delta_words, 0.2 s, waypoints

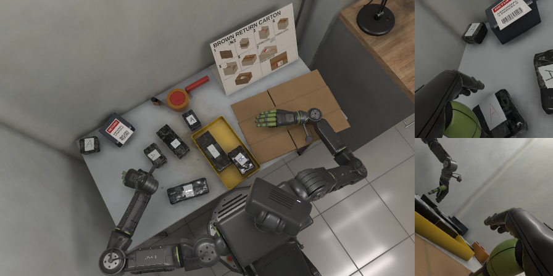R 177 1410 477, -83 55 3, -55 -82 -17, 96, tips 15 -14 120, 21 106 124, 4 106 125, -13 107 122, -28 104 102. L -391 1407 233, 1 100 0, 90 -1 -43, 96, tips 15 11 123, 20 -101 126, 4 -105 125, -12 -105 122, -28 -102 104. Base. Camera 1482, -6 96 28, 100 6 0

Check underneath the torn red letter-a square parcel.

R right 0 tipaway 0t501498499 L left 3 down 20 away 1t500500500i500497499m500500500r500500500l500498500 B500500500
